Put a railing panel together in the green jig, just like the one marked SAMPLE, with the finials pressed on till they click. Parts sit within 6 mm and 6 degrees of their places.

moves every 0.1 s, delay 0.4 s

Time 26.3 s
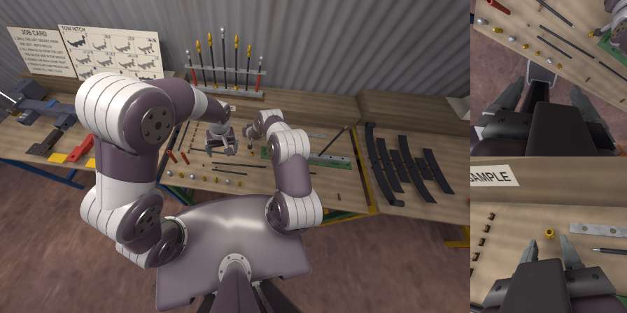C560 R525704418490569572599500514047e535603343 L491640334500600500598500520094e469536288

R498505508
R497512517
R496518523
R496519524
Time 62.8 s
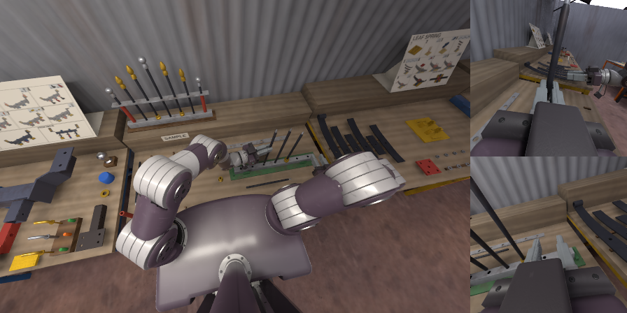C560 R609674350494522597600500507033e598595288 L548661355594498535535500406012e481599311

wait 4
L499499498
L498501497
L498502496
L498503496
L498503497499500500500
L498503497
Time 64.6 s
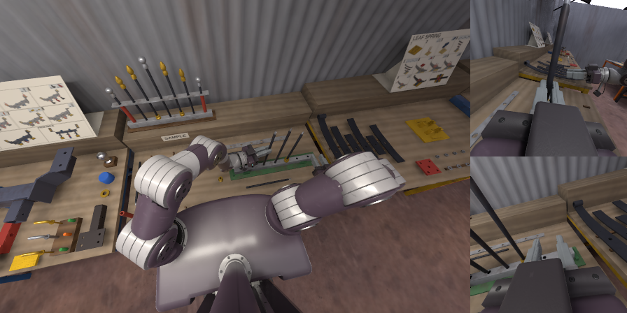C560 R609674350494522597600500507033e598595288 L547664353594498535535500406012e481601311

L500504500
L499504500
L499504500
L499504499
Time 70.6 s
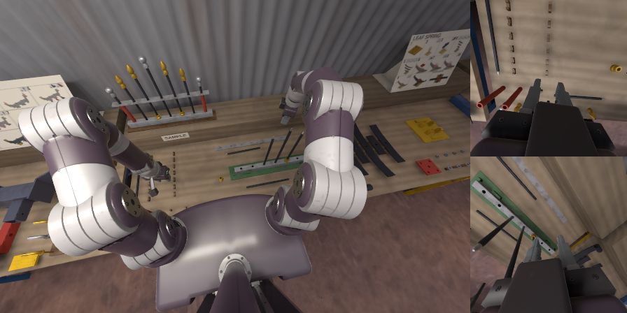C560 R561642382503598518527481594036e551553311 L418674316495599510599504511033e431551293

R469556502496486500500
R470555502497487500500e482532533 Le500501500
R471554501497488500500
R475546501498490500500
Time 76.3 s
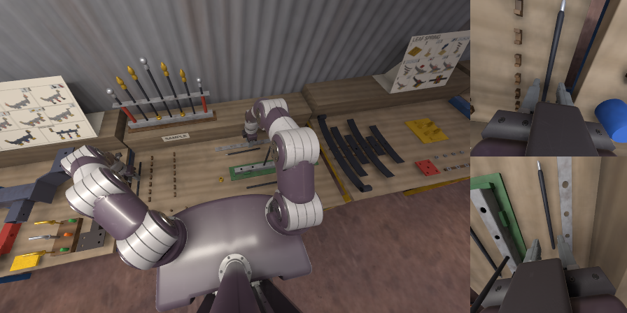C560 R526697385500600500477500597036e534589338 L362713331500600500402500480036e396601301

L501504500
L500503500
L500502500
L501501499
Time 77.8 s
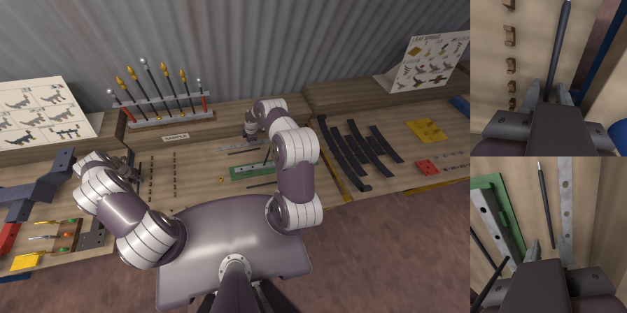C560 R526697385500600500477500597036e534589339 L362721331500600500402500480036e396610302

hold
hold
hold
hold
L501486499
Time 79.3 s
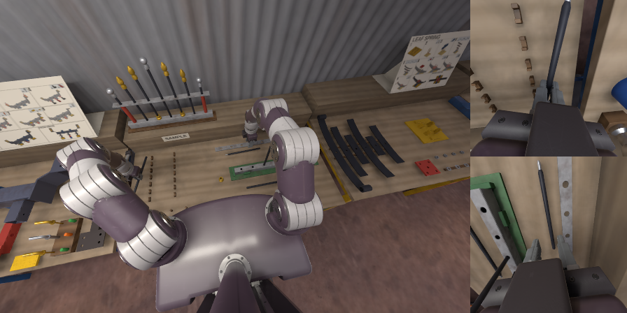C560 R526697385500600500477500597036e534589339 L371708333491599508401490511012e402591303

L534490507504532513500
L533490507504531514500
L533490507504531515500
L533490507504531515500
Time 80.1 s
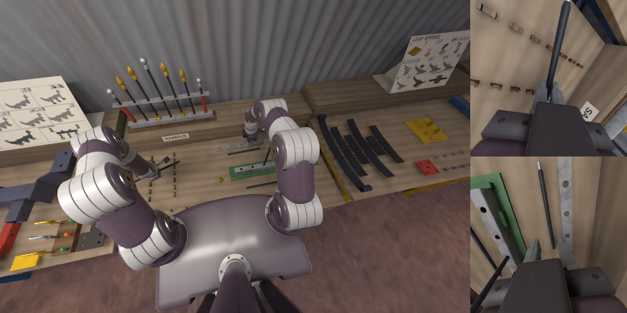C560 R526697385500600500477500597036e534589339 L398700339476589538461455581012e420581304

L538489507506530516500
L541488507509531513500
L545488508511532510500
L547487507513532508500
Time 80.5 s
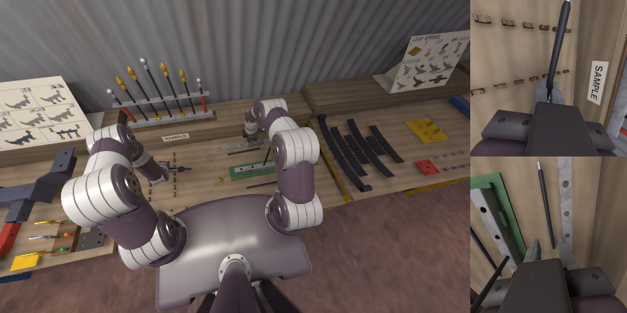C560 R526697385500600500477500597036e534589339 L412696342476581554512448584012e429580305

L548486507514531508500
L550485507515531509500
L553485506516530510500
Re500501499 L555485505517530509500e512514511
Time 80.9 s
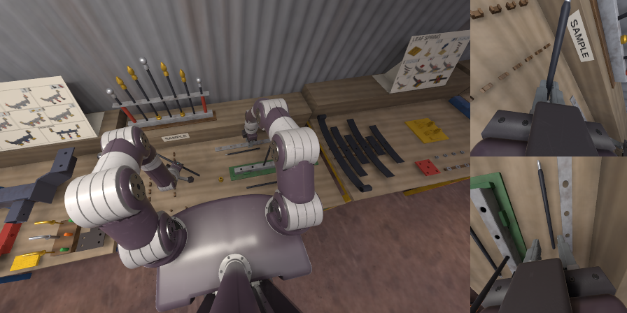C560 R526697385500600500477500597036e533589339 L429692345488569571557446562012e435582305

L558484505518530508500
L560483505519529507500
L563483503519529507500
L565482502519529506500
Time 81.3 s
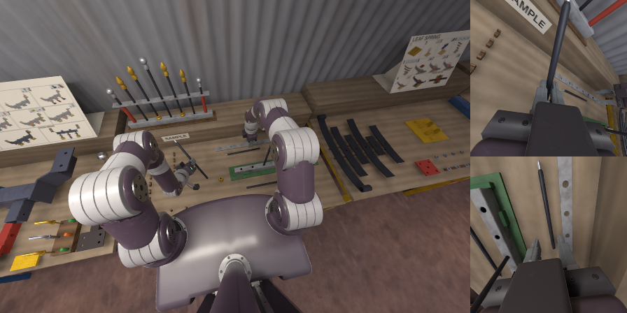C560 R526697385500600500477500597036e534589339 L450686349515553583583448519012e440586305

L567482501518528504500
L567482501518526503500
L566482501517525502500
L565481501517524500500
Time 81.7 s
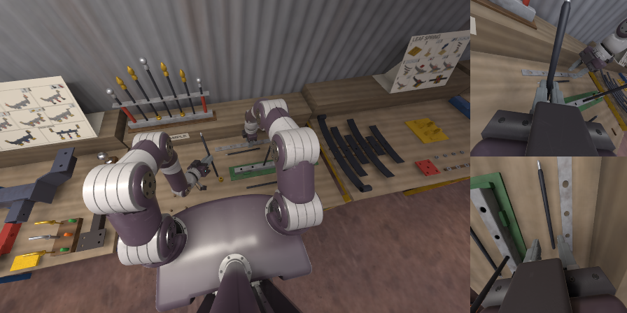C560 R526698385500600500477500597036e534589338 L475679351545534583587461469012e449591308

L563483500517522499500
L558489500517519499500
L549497500514516499500
L531507499509510499500
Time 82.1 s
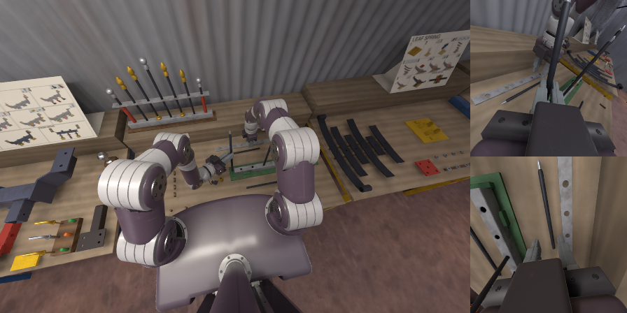C560 R526697385500600500477500597036e533589338 L504672352572517567569479431012e461593310

L513513499504505499500
L503511499
L499504500
hold
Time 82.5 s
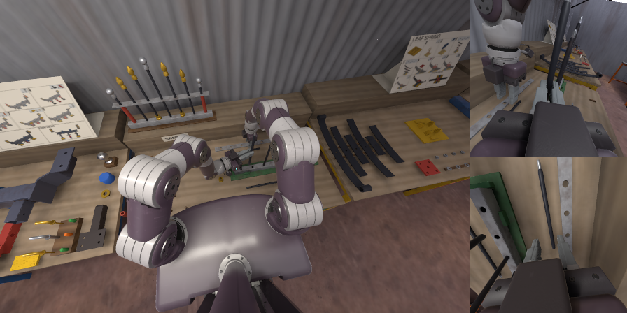C560 R525697385500600500477500597036e533589338 L528668352589503546546497411012e471599311

hold
hold
hold
L499499500
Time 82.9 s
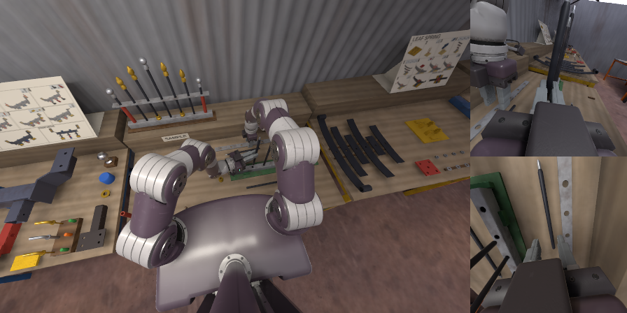C560 R525698385500600500477500597036e533589338 L532672352591500542542500409012e473605311

L498499500
hold
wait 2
L500500498
L499501497
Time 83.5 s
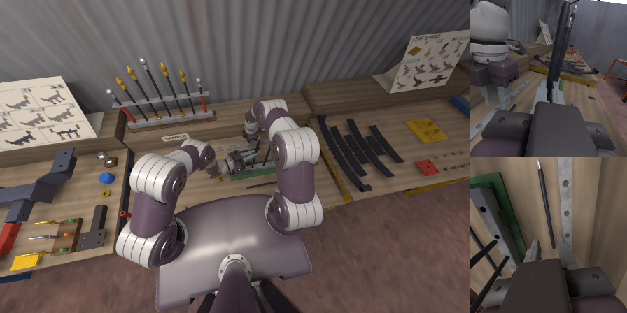C560 R525698385500600500477500597036e533589338 L531672352591501542542500409012e473605312

L499502497
L499502497
L499502497
L499502496
L499502496
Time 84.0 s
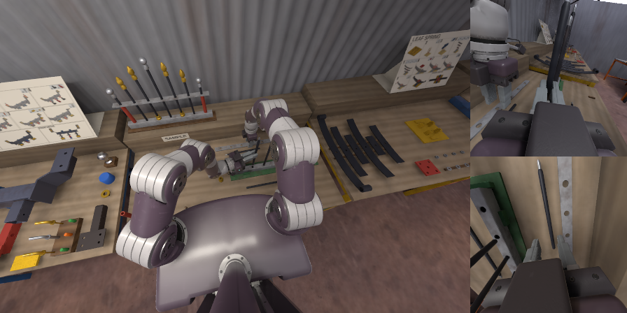C560 R525698385500600500477500597036e533589338 L531673352591501542542500409012e473606312

L499503496500500499500
L499503497
L499503498
L500504499
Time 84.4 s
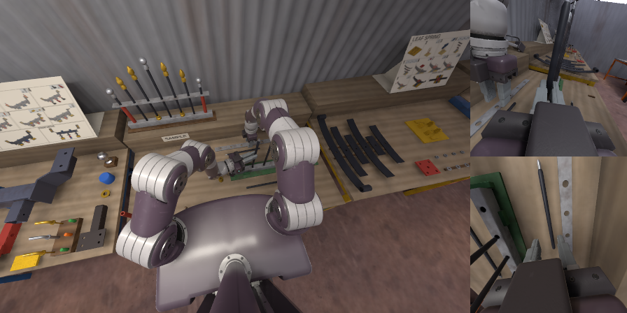C560 R525698385500600500477500597036e533589338 L531674351591501542542500409012e473607311

L500505499
L499504499
L499504499
L499504499
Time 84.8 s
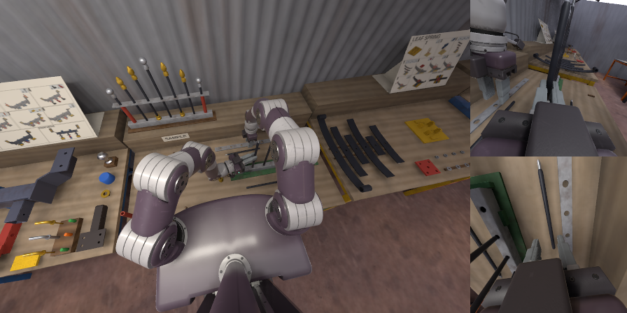C560 R525697385500600500477500597036e533589338 L531676350591500542542499409012e473609311

L499504499
L499504499
L500504499
L500504499
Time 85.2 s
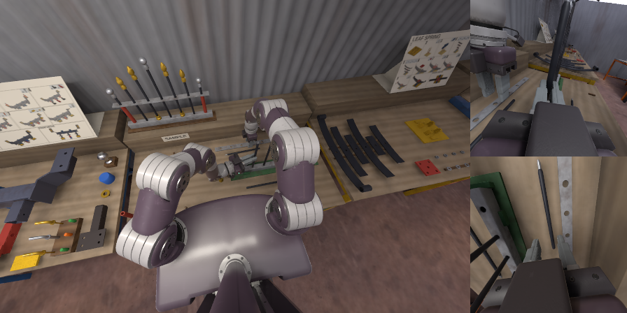C560 R525698385500600500477500597036e533589338 L531678350591500542542499409012e473612311

L499504498
L499504498
L499504499
L499505499
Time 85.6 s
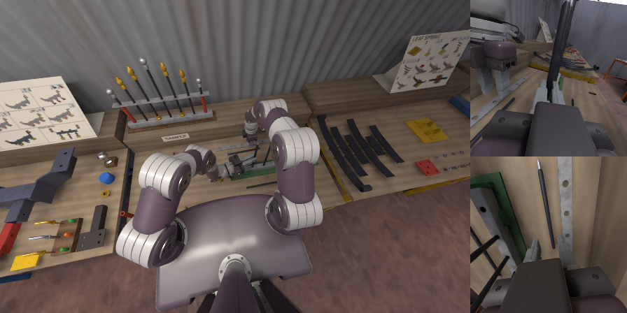C560 R525697385500600500477500597036e533589338 L531681350591500542542499409012e473614311

L499504499
L500504499
L500504499
L499504499
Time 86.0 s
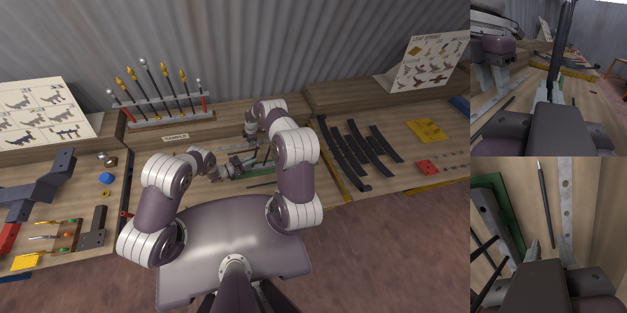C560 R525697385500600500477500597036e533589338 L531683350591500542542500409012e473616311

L499504498
L499504498
L500507499
L500499500500500500500
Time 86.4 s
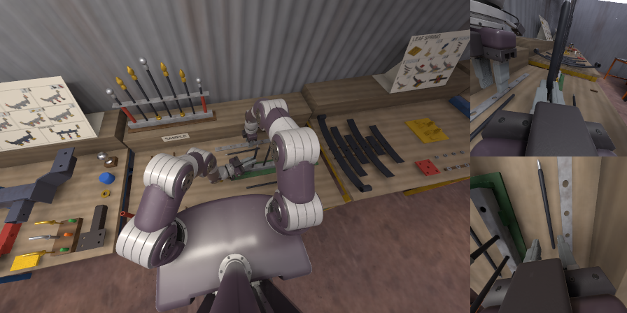C560 R525697385500600500477500597036e533589338 L531685350591500542542499409011e473618311

hold
hold
L499499498500500501500
hold
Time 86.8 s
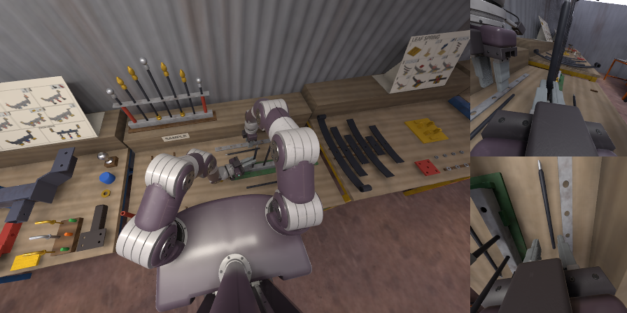C560 R526697385500600500477500597036e534589339 L531686351591498542542499409012e473620312

hold
L499499498500500501521
hold
hold
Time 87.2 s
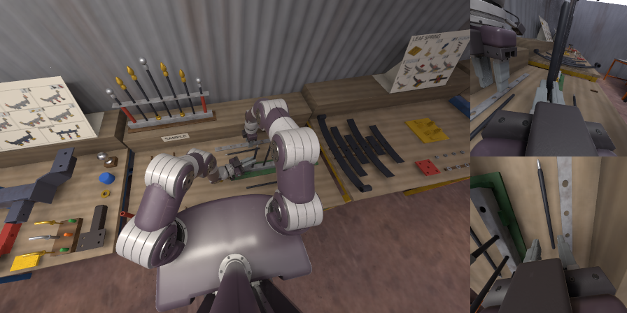C560 R525697385500600500477500597036e533589338 L531686350591499542542499409012e473620311

hold
hold
hold
R486499497 L488500495500496501500
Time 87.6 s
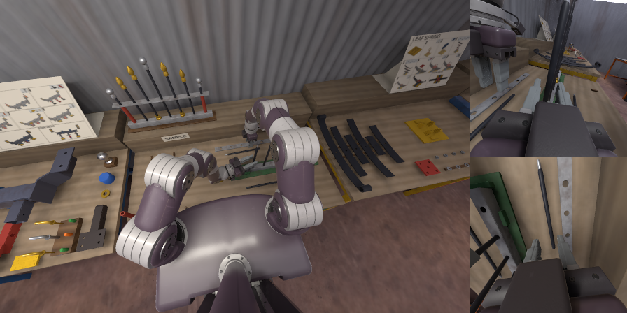C560 R525697385500600500477500597036e533589338 L531686350591500542542500409032e473619311

R473498495500501500500 L475500491500492504500
R468498495 L466500489500485511500
R472498495500501500500 L463501490501479518500
R483499496 L468502493502477524500
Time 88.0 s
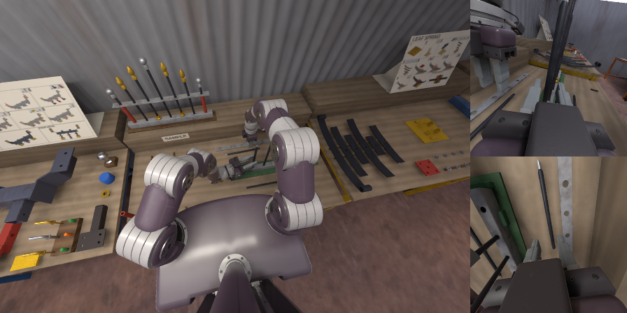C560 R525698385500600500477500597036e533589338 L531686350590500543543500410033e473619311

L473501496503478527500
L473500496503480527500
L468499494500482525500
L454496490492484519500
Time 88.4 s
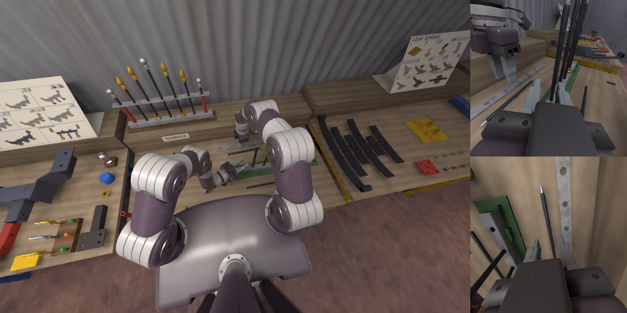C560 R513697383500600500478501598036e527589337 L517687346576516563562511422033e471610309

L441494486485485513500
L434494483481484510500
L434494482480482508500
L435493481479481507500
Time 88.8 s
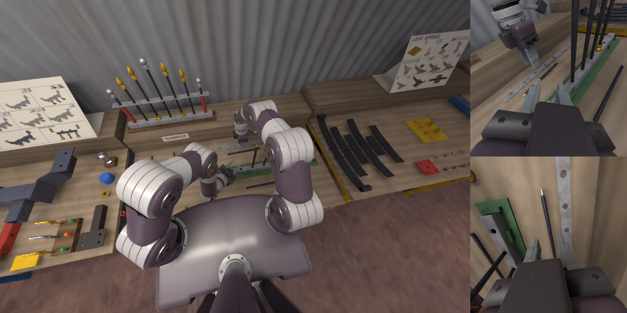C560 R512697383500600500478500598036e525590337 L503687344547539579571537440033e478597302

L435493480478479506500
L434493480478478504500
L434492479478476502500
L434492479477475501500
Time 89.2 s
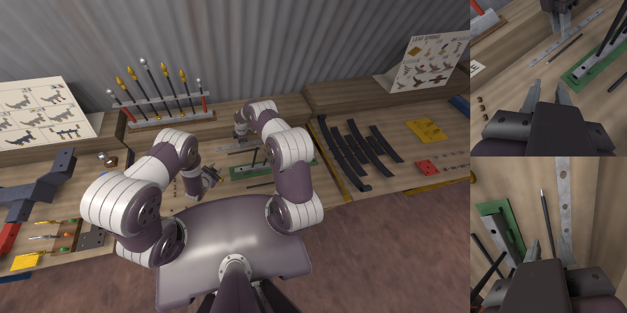C560 R513697383500600500478500598036e526590337 L477684337522565573579531448033e468580302

L435491478477474499500
L437491477478474497500
L438490477478474495500
L441490477479475493500
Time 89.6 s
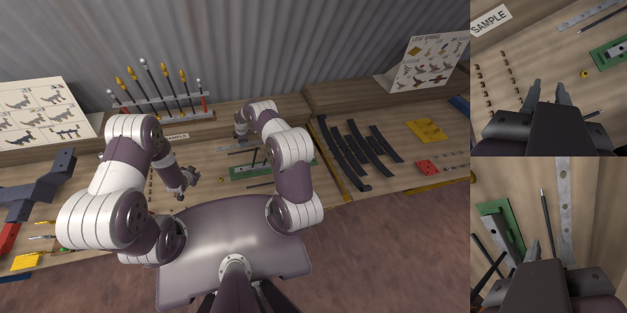C560 R513697383500600500478500598036e526590337 L450681328499586551592520467033e452564300

L445490479481476492500
L455491482485481493500
L465492487491487494500
L482496492494494498500
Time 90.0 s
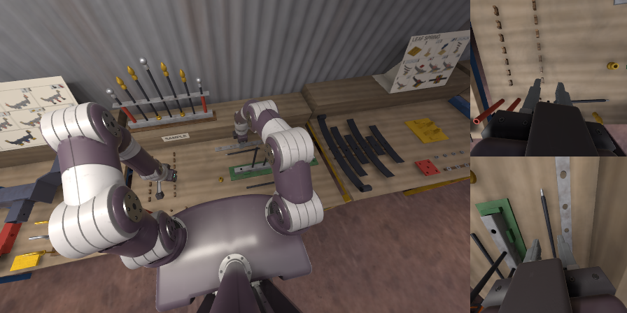C560 R513697383500600500478500598036e526590337 L424678319493598520600508497033e436554295

L494498497
R501499500
hold
hold
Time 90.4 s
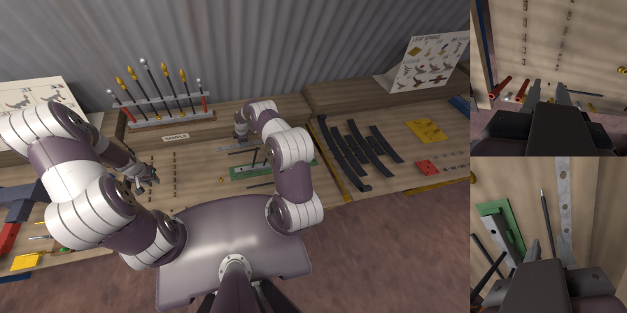C560 R513697383500600500478500598036e526589337 L408675313501600501598499520033e423552293

hold
R501499499 L501499499
R502500499
hold
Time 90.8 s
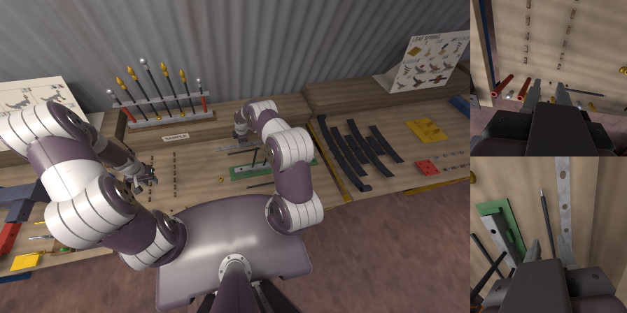C560 R513697383500600500478500598036e526590337 L407675313500600499598500521033e422552293

hold
hold
R500515499
R501531499
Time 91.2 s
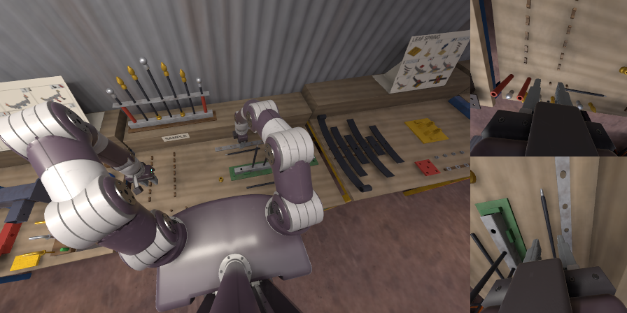C560 R513697383500600500478500598036e526590337 L407675313500600499598500520033e423552293

R501536499
R501531500
R501525499
R501519499 L501499499
R500514499
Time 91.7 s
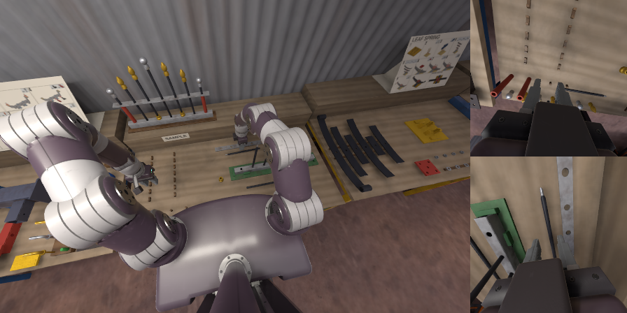C560 R513704383500600499478501598036e526595339 L407675313500600499598500520033e423552293

R500510500
R500507500
R501506499
R501504499
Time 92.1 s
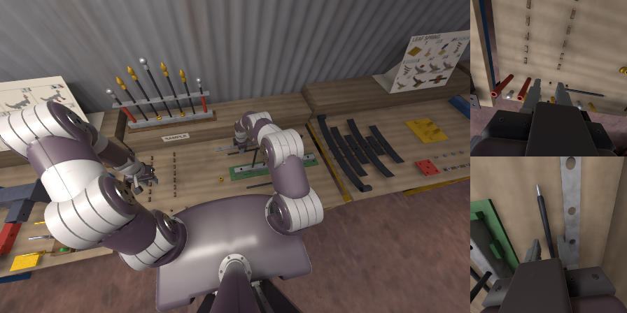C560 R513715383500600499478501598036e526605340 L407675313500600499598500520033e423552293

R501503499
hold
hold
hold
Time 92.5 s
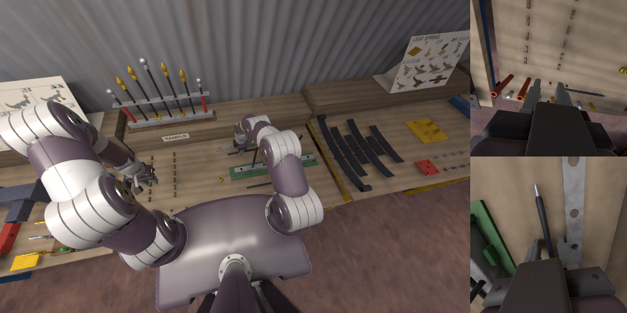C560 R513719383500600499478501598036e526609340 L408675313500600499598500520033e423552293

R500499499501500500465
hold
R501499499500500500500
hold
hold
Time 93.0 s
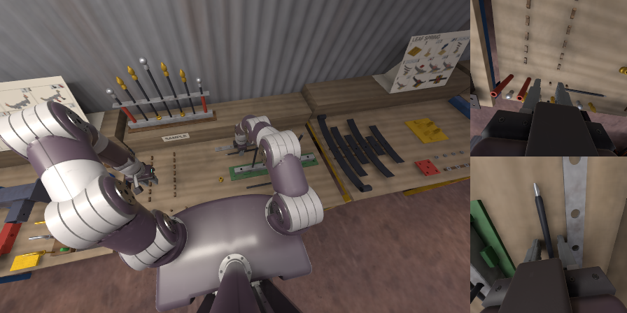C560 R513720383500600500478500598036e526610340 L408675313500600499598500520033e423552293

hold
R500486500
R500472500
R501459500
R503453500500501500500
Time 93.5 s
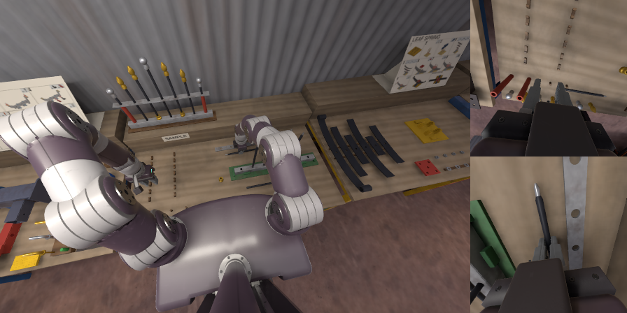C560 R513720383500600500478500598011e526610340 L408675313500600499598500520033e423552293

R511451503502505500500
R520452506504509501500
R529452510506513502500
R535452513507515502500
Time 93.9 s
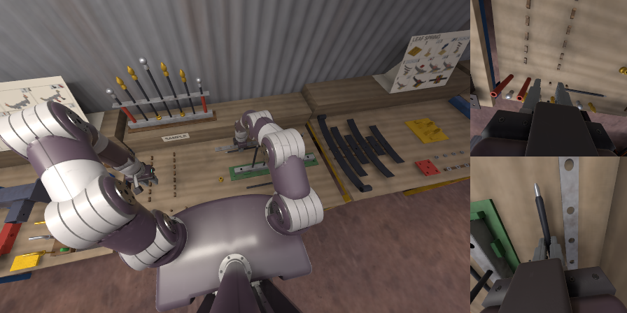C560 R513711383500600501478499598011e526600339 L408675313500600499598500520033e423552293

R541453514508517502500
R544453516509519502500
R547454515511521502500
R550455514512522501500
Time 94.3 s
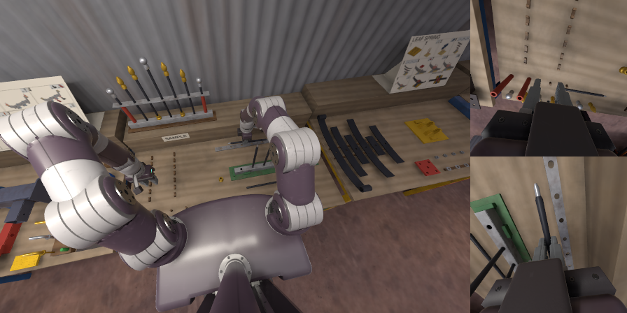C560 R521691386498600507490493599011e532583336 L408675313500600499598500520033e423552293

R554458511512522501500
R557462508513523502500
R560466504515525502500
R563469500516526502500e520489475 Le497498505
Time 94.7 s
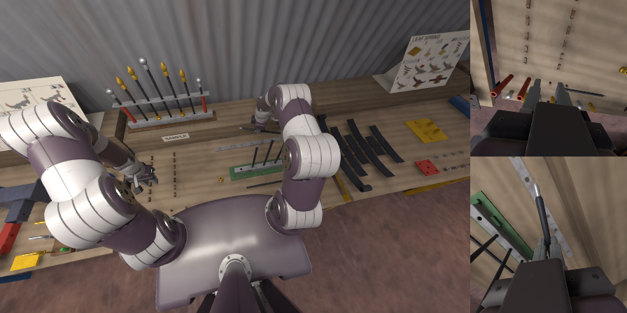C560 R538672392498598521517480596011e542568330 L407675313500600499598500520033e422552293

R565474497517526502500e519493475
R567478493518526502500e518495480
R567483489519527501500e518496483
R568488484520527501500e519496488 Le500500499
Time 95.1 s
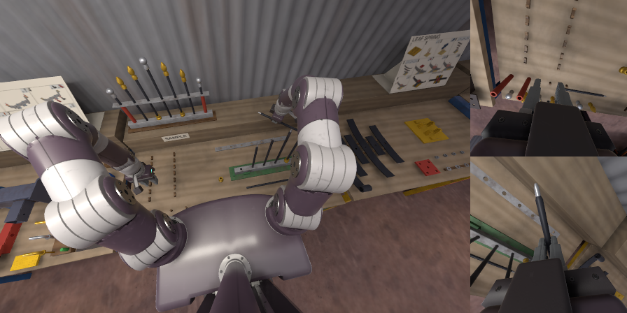C560 R562656396505592539549464579011e552558321 L407675313500600499598500520033e422552293

R567496477520526501500e521501490
R565504471520525500500
R552515465519522500500
R537524462517518500500
